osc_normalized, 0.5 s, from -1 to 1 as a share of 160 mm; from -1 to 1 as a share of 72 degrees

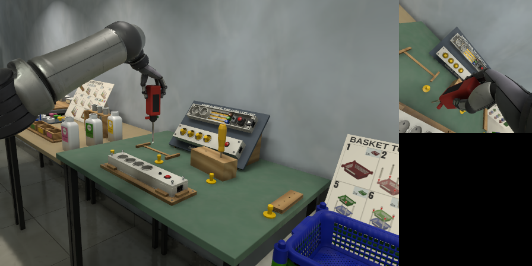R 648 -61 284, 1 -1 -100, 92 -39 1, 39, tips 12 19 104, 17 73 107, 3 67 106, -10 68 102. Base. Camera -216 -688 433, 87 43 -26, 45 -89 5

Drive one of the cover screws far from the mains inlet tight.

[-0.142, 0.504, 0.030, -0.003, 0.006, 0.000, 0.41, 0.000, 0.000, 0.000, 0.000, 0.000, 0.000, 0.000, 0.000, 0.000, 0.000, 0.000, 0.000, 0.000, 0.000, 0.000]
